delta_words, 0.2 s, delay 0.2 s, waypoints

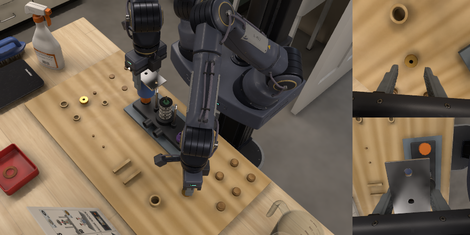R -37 779 697, 0 100 0, 73 1 69, 54. L 97 932 448, 0 100 0, -1 0 100, 46. Base. Camera 1014, 5 81 59, 100 -6 0

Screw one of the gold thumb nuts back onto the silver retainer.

R right 60 up 2 away 1 tipaway 0 close 10 L right 0 tipaway 0 B501500500
